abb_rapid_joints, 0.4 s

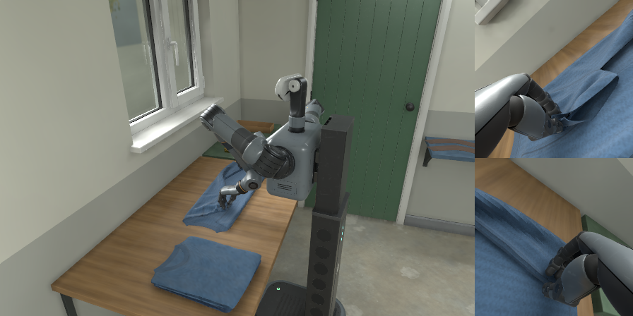R joints 13 98 -52 117 31 -30 76, 500 -420 22, -1 1 -100, 99 -14 -1, 12, tips 17 31 124, 24 58 125, 6 61 125, -14 59 121. L joints 119 14 -121 127 -130 78 -23, 373 31 42, 23 3 -97, -97 -9 -23, 0, tips 16 -39 124, 24 -53 125, 6 -52 126, -13 -48 121. Torso joints 632. Base. Camera -300 1208 895, 42 -81 -41, -90 -44 -3
T_ROB_R: MoveAbsJ [13.0,98.0,-51.7,117.3,30.8,-30.2,76.1], vmax, fine, tool0;
T_ROB_R: g_MoveTo 11.8;
T_ROB_R: Set_thumb [17.0,31.3,123.6];
T_ROB_R: Set_index [24.5,57.9,124.5];
T_ROB_R: Set_middle [5.6,61.3,124.7];
T_ROB_R: Set_ring [-13.7,59.3,121.4];
T_ROB_L: MoveAbsJ [118.7,14.0,-121.0,127.3,-130.5,77.6,-23.2], vmax, fine, tool0;
T_ROB_L: g_MoveTo 0.0;
T_ROB_L: Set_thumb [15.5,-38.9,124.3];
T_ROB_L: Set_index [24.0,-53.3,125.2];
T_ROB_L: Set_middle [5.6,-51.8,126.5];
T_ROB_L: Set_ring [-12.6,-47.6,121.3];
Set_torso [631.8];
Set_base [0.0,0.0,0.0];

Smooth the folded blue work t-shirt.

T_ROB_R: g_MoveTo 0.0;
T_ROB_R: Set_thumb [17.0,38.6,123.6];
T_ROB_R: Set_index [23.2,48.1,124.3];
T_ROB_R: Set_middle [5.6,53.4,124.8];
T_ROB_R: Set_ring [-12.3,49.7,120.5];
T_ROB_L: Set_thumb [21.2,-74.5,106.8];
T_ROB_L: Set_index [21.9,-33.5,115.5];
T_ROB_L: Set_middle [5.6,-38.4,119.1];
T_ROB_L: Set_ring [-12.2,-48.2,121.3];
Set_base [0.2,0.0,0.0];
